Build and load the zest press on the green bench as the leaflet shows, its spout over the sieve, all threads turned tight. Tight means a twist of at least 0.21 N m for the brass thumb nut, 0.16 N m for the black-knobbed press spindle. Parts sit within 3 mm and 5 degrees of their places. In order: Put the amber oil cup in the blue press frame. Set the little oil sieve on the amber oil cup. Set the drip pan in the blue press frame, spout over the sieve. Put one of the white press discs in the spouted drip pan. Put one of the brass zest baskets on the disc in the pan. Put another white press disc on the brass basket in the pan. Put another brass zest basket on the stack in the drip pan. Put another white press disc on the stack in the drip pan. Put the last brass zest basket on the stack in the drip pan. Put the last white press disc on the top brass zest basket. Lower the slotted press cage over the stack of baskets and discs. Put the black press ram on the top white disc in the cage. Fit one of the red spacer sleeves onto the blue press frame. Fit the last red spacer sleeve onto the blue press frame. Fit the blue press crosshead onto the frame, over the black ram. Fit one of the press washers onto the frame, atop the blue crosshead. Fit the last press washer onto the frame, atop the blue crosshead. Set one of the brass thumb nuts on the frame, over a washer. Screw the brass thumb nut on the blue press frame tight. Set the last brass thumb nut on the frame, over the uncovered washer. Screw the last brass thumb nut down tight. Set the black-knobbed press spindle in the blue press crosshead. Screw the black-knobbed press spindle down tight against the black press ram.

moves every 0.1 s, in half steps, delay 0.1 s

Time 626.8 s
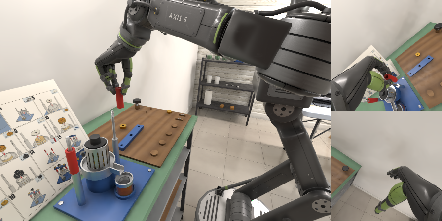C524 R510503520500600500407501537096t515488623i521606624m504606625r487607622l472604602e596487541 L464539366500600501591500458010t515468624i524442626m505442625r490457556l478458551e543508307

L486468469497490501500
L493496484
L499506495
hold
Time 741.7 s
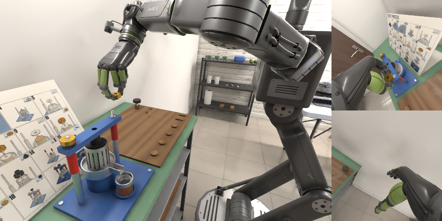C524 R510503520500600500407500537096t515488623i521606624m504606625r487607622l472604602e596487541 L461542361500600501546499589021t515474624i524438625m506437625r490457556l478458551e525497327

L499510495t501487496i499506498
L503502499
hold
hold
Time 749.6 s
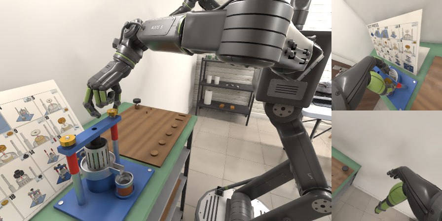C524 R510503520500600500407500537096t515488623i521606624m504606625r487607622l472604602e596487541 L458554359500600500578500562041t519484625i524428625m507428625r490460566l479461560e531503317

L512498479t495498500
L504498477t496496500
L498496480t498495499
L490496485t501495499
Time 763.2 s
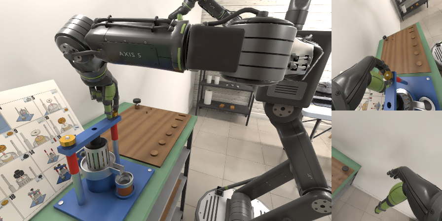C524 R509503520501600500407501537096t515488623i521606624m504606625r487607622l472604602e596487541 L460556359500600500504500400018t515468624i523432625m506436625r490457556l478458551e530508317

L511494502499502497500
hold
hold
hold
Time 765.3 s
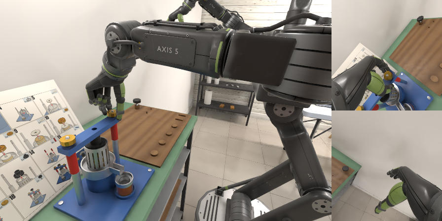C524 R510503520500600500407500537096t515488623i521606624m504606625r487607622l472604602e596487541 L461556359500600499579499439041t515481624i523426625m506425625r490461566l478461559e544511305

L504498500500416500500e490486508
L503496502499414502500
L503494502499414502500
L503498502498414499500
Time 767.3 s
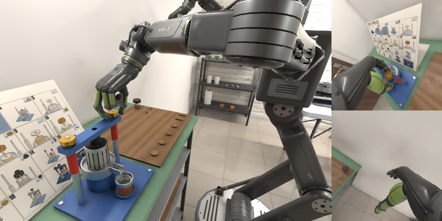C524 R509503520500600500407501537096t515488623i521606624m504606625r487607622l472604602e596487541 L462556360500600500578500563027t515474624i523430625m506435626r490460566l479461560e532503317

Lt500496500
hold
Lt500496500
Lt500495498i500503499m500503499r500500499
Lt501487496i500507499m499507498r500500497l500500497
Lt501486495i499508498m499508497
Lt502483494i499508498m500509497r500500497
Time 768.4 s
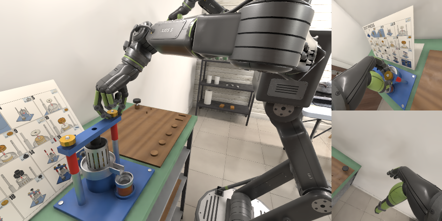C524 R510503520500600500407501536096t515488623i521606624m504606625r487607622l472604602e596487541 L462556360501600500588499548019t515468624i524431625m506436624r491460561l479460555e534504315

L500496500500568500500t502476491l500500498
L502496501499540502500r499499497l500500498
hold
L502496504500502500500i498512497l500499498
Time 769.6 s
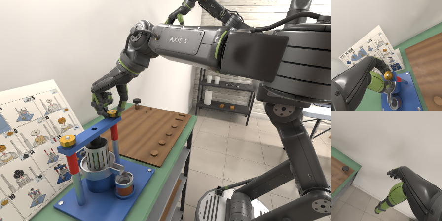C524 R509503520500600500407500536096t515488623i521606624m504606625r487607622l472604602e596487541 L461556359501600500597499476018t514467624i524432625m506436625r490457556l478458551e545511305

L502496504502564501500
L503496506502538501500e498494503
hold
hold
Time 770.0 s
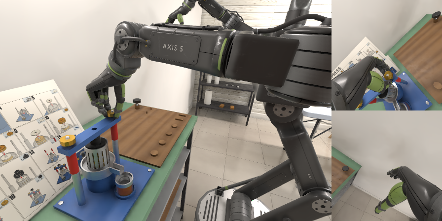C524 R510503520500600500407501537096t515488623i521606624m504606625r487607622l472604602e596487541 L461556359500600500585500448018t514467624i524432625m505436624r490457556l478458551e545511305

hold
L506496506500536500500
L504496505500570500500
L503496506501584498500
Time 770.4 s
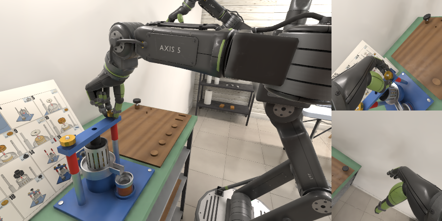C524 R509503520500600500407501537096t515488623i521606624m504606625r487607622l472604602e596487541 L461556359500600500570500429018t514467624i524432625m505436624r490457556l478458551e543510306

L505496508501584498500
L505496508503558499500
hold
L508494507500506500500
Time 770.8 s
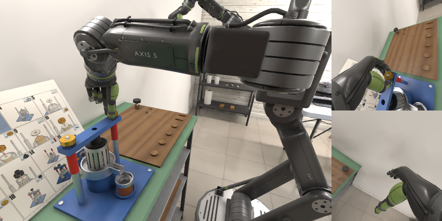C524 R509503520501600500407501537096t515488623i521606624m504606625r487607622l472604602e596487541 L460556359500600500536500407018t515468624i524432625m505437624r490457556l478458551e537509311

hold
hold
L508496507499522497500
L508496507499542497500e465488532
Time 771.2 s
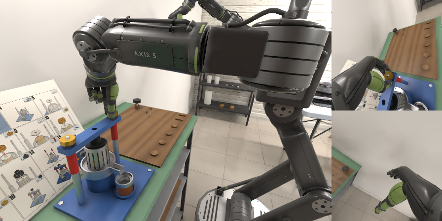C524 R509503520500600500407500537096t515488623i521606624m504606625r487607622l472604602e596487541 L460556359499600500534500406018t515468624i524432625m505437624r490457556l478458551e537509311

L508496507501552498500e460488539
L508494507500550500500
L510494506501532498500i497517495m500513495
L510496506
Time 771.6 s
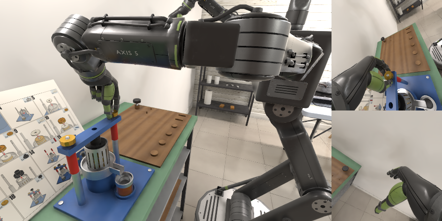C524 R509503520501600500407501537096t515488623i521606624m504606625r487607622l472604602e596487541 L460556359499600500501500400018t516468624i524432625m505437624r490457556l478458551e530507318

hold
hold
Lt502475490i499513496m500509495
Lt501491498i500504499m500503499
Lt500501500i500499500m500499500
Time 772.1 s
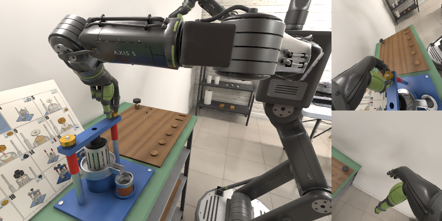C524 R509503520500600500407500537096t515488623i521606624m504606625r487607622l472604602e597487541 L460556359500600501499501400019t516468624i522432625m505437624r490457556l478458551e529508319

Lt500503500i500497500m500497500
Lt500504499i500495500m500495500
Lt500510499i501491500m501489500r500500503l500500503
Lt500511499i501496500m501490500r500501504l500501503
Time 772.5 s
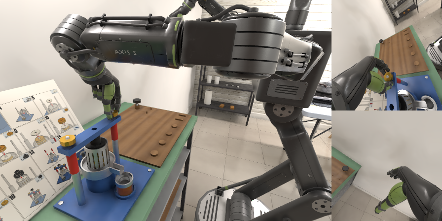C524 R510503520500600500407500537096t515488623i521606624m504606625r487607622l472604602e596487541 L461556360500600501498501400032t516475624i522426625m505431625r490457557l478458552e529508319

Lt499507500i501500500m501494500r500502507l501502506
L503498499500498500500t499502501m501499500r500501504l500501503
L503496499497484501500t500499501r500499503l500500503
L504496498497466501500r500500502l500500502
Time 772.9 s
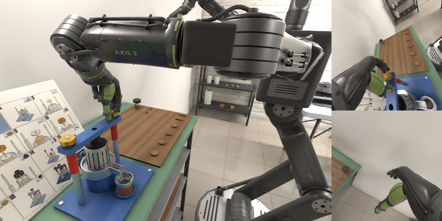C524 R509503520501600500407501537096t515488623i521606624m504606625r487607622l472604602e596487541 L461556360500600500503500400041t515482624i523426625m507425625r490459563l478460557e530508318

L506496497500444500500t500499500
L505496499500428500500
L504496500499420502500r500501501l500500501
L505498503499420502500r500501501
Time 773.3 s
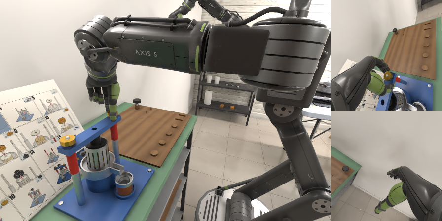C524 R510503520500600500407501537096t515488623i521606624m504606625r487607622l472604602e596487541 L461556359501600499543499410040t515481624i523426625m507425625r490459564l478460558e537509311

L505498503500420500500r500501501
L503496502500420500500r500500501l501501501e523500485
L503496502500420500500
L505496503500418500500
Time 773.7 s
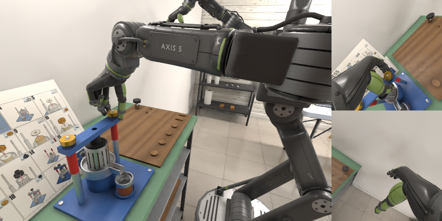C524 R510503520500600500407501536096t515488623i521606624m504606625r487607622l472604602e596487541 L461556359501600500586499450040t515481624i523426625m507425625r490460566l479461560e545511305

L504498500499418502500
L503496502499418502500
L502496504500418500500e464468530
L502498504498418499500
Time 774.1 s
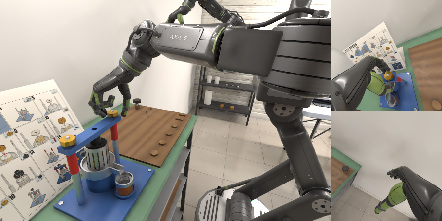C524 R510503520500600500407501537096t515488623i521606624m504606625r487607622l472604602e596487541 L462556360500600501600500508040t515481624i523426625m507425625r490460566l479461560e543509307

L501496503497418501500
L503498502498424499500
L503498502498452499500
hold
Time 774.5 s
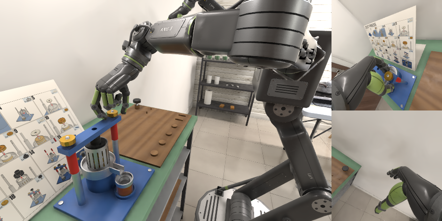C524 R509503520501600500407501537096t515488623i521606624m504606625r487607622l472604602e596487541 L462556360500600500580500560040t515481624i523426625m507425625r490460566l479461560e533503315

hold
hold
hold
Lt500495500i500504500m500504500
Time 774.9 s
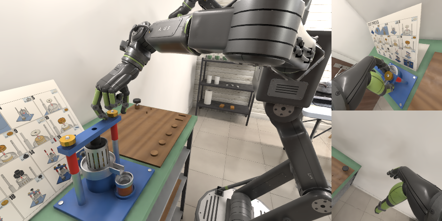C524 R510503520500600500407500537096t515488623i521606624m504606625r487607622l472604602e596487541 L462556360500600500578500562040t515481624i523426625m507425625r490460566l479461560e532502317

L502498501
Li500504500m500504500
Lt500496500i500504500m500504500
Lt500496500i500501500m500504500
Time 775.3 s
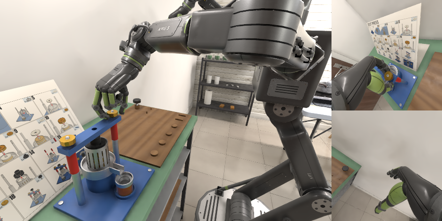C524 R510503520500600500407501537096t515488623i521606624m504606625r487607622l472604602e596487541 L462556360500600500578500562031t515476624i523430625m507430625r490460566l479461560e532502317

Li500499500m500504500
Lt500496500m500504500
Lt500496500m500499500
Lt500496500
Lt499500500m500501500
Lt500491497i500505499m499507498r500500499l500500499
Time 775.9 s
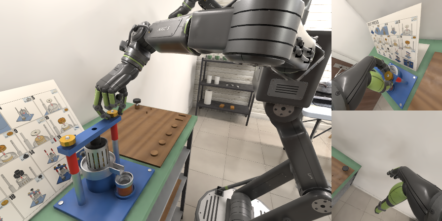C524 R510503520500600500407500537096t515488623i521606624m504606625r487607622l472604602e596487541 L462556360501600500578500562025t515471625i523429625m507432625r490460566l479461560e532502317

Lt501486495i499508498m499510497r500500497l500500497
Li499508498l501500497
Lt502483494i499509498m500508497r500500497
L502496501500504500500t502480493i499510498m500509497r500500497l501499497
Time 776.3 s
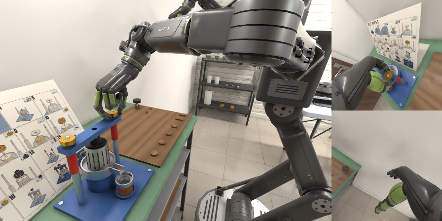C524 R510503520500600500407501537096t515488623i521606624m504606625r487607622l472604602e596487541 L462556360501600500578500562021t515469624i523431625m506435624r490460563l479461557e532502317

L502496501502530501500t502478492i499511497m500510496
L503496499502560501500t502477492i499512497r500500497l500500498
L501496498502574501500t502474489i499514496m500511495r500500497l500500498
L500496500500570500500t500471488i498516496m500512495l500500498
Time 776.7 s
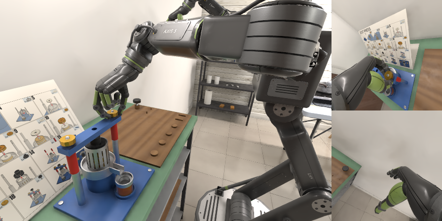C524 R510503520500600500407500536096t515488623i521606624m504606625r487607622l472604602e596487541 L462556359501600500595499531020t519469624i524431625m505437624r491460559l479461554e538506310

L501496503499544502500t499469486i498517495r500499498l500499498
Lt497470487m500512495
Lr499499499l500499499
hold
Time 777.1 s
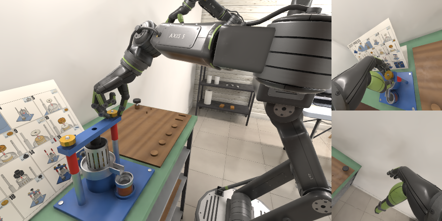C524 R510503520500600500407500536096t515488623i521606624m504606625r487607622l472604602e596487541 L462556359500600499599500512019t520468624i524431625m505438624r491459558l479460552e541508308

L501496505502504501500t496469486m501511495r499499499l500499499
L501496505502518501500
L500496507500534500500
L500496507501548498500t496470486r500498499
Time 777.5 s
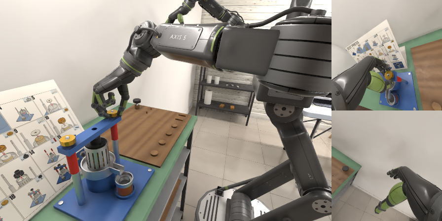C524 R509503520500600500407500536096t515488623i521606624m504606625r487607622l472604602e596487541 L462556358500600499600500500016t513466623i524431625m506440623r490458557l478458551e543509307

L501494510503554499500t503470487i497519494m500511496
L503494511502538501500
hold
Li499520494m500508496
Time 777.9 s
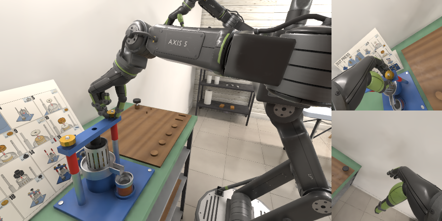C524 R509503520500600500407500536096t515488623i521606624m504606625r487607622l472604602e596487541 L461556358500600500597500475015t514466623i523431625m506441624r490457556l478458551e545511305

hold
L505494515500506500500
L505494515500520500500
L506496517501532498500e498490503
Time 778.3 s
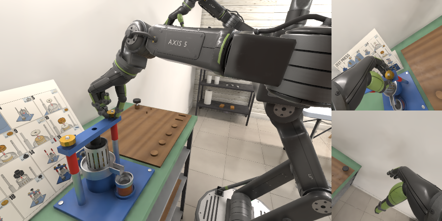C524 R509503520500600500407501536096t515488623i521606624m504606625r487607622l472604602e596487541 L461556358500600499596500472015t514467623i524431625m506442624r490457556l478458551e545511305

L507496516503528499500e499492502
L507494516503520499500
hold
hold
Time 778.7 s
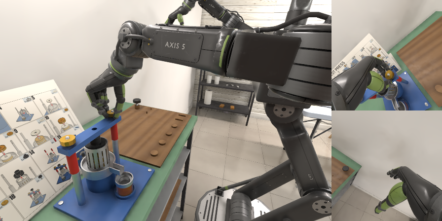C524 R509503520501600500407501536096t515488623i521606624m504606625r487607622l472604602e596487541 L461556358500600500590500457015t515467623i524431625m505442623r490457556l478458551e545510305

L509494517500504500500
hold
Lt502469486i497520494m500507497
Lt501476491i498515496m500505498
Lt500492498i499505499m500502499
Lt500501500i501499500m500499500
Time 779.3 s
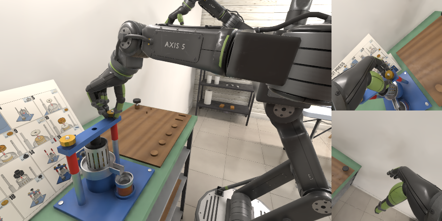C524 R509503520500600500407500537096t515488623i521606624m504606625r487607622l472604602e596487541 L461556358500600499590500457016t515467623i523431625m505442624r490457556l478458551e545510305

Lt500503500i501497500m501497500
Lt500504500i501495500m501495500
Lt500512500i500490500m501485500r500502503l500500503
Lt501512500i500495500m502486500l500501503
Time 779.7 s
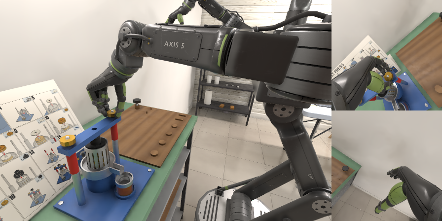C524 R510503521500600500407501537096t515488623i521606624m504606625r487607622l472604602e597487541 L461556360500600500589500455030t514474624i524425625m505433624r490457557l478458552e545510305

Li499501500m502487500r500502507l501502506
Lt500502500m501497501r500500504
Lm500502501r500500503l500500503
Li500501500r500500502l500500502
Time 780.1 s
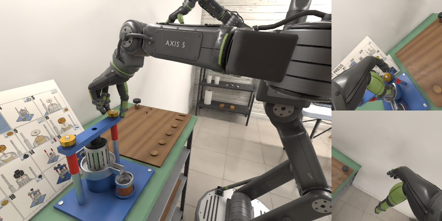C524 R510503520500600500407500537096t515488623i521606624m504606625r487607622l472604602e596487541 L462556360500600500589500455043t515482624i523425625m507423625r490459562l479460557e545510305

Lr500500502
Lr500500502
Lr500500502l500500501
hold
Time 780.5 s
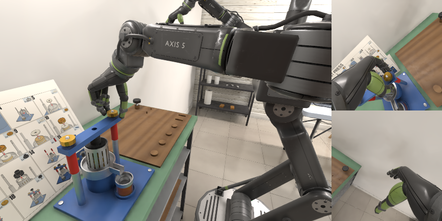C524 R510503520500600500407501537096t515488623i521606624m504606625r487607622l472604602e596487541 L462556360500600500590500455041t515481624i524426625m507425625r490459565l478460559e545510305

L502498501500490500500r500501501
L500498500500476500500
L502498501500454500500l501501500
L503498502498432499500
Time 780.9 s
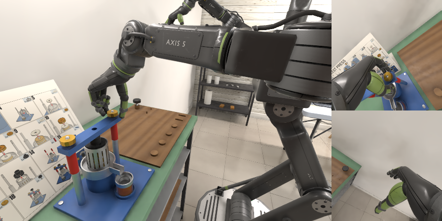C524 R510503520500600500407501537096t515488623i521606624m504606625r487607622l472604602e596487541 L461556360500600500595500467041t515481624i524426625m507425625r490460566l478460559e545510305

L503496502498418499500
L502496504499412502500
L502496504499412502500
L502498504497412501500e444464555
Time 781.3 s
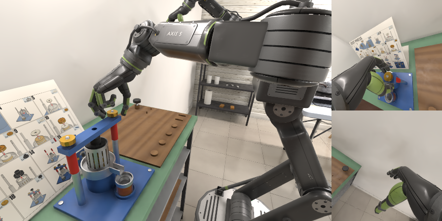C524 R510503520500600500407500537096t515488623i521606624m504606625r487607622l472604602e596487541 L461556360500600501594500535041t515481624i524426625m507425625r490460566l479461559e537505311

L503498502498432499500
L503496502498466499500
hold
hold
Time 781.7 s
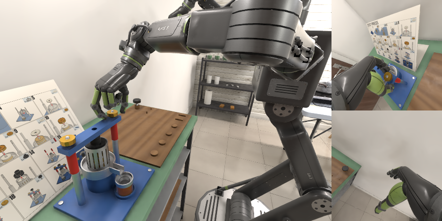C524 R509503520501600500407501537096t515488623i521606624m504606625r487607622l472604602e596487541 L461556360500600500578500562041t515481624i524426625m507425625r490460566l479461559e532502317

L504498500500500500500
hold
hold
L502498501
